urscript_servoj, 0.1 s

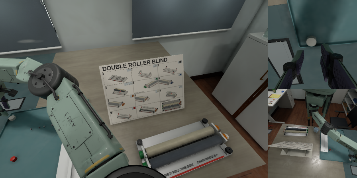R joints -35 103 -112 47 -59 68 157, 589 643 839, -4 28 -96, -99 -16 0, 33. Torso joints 613. Base. Head 2 45. Camera 238 3 1346, 71 2 -70, 3 -100 0
servoj([-0.6146, 1.8011, -1.9565, 0.8223, -1.0318, 1.1946, 2.7482])
rq_move(185)
set_torso([0.613])
set_base([0.000, 0.000, 0.0000])
set_head([0.0313, 0.7801])

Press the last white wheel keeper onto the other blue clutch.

servoj([-0.6104, 1.8029, -1.9563, 0.8297, -1.0317, 1.1926, 2.7502])
set_head([0.0335, 0.7812])
